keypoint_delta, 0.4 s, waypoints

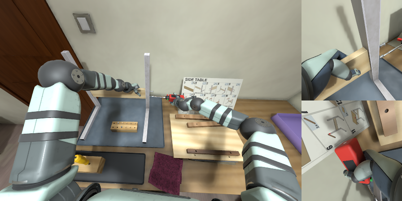R 177 544 523, -17 3 99, -3 100 -3, 14, tips 13 23 102, 17 52 103, 4 48 103, -11 57 100. L -73 515 514, 46 89 -3, -6 0 -100, 9, tips 13 -22 105, 17 -44 105, 3 -44 105, -11 -44 102. Base. Head 6 48. Camera 698, 1 76 65, 100 -1 0

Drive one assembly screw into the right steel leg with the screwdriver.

R496496498500514500502486501t504539480i500479491m500490495r501491497 L499499500501500508500500490t508451467i498522487m502523481r502510495 B500500500
